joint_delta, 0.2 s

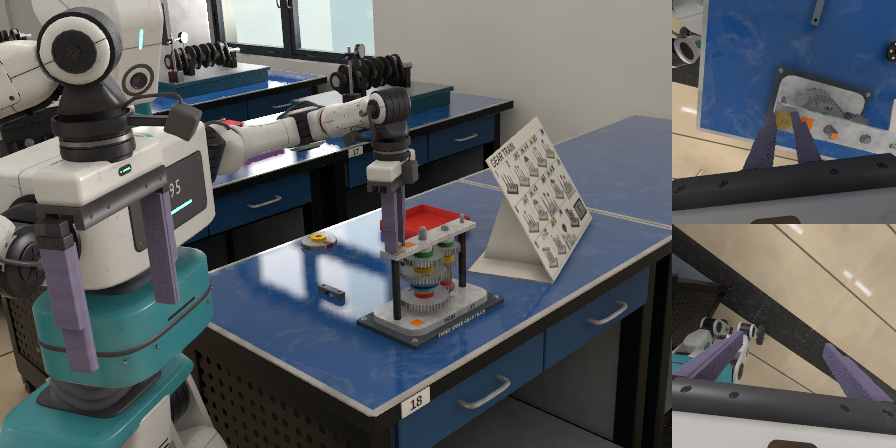R joints -3 121 33 101 -52 108 -152, 333 -384 398, 0 0 -100, 0 -100 0, 128. L joints 66 77 -51 117 -88 106 -146, 372 376 185, 0 0 -100, 8 100 0, 24. Torso joints 357. Base. Camera 769 -944 731, -34 88 -34, 94 34 -6

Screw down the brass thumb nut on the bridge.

L497499503501502501407512 B500500500
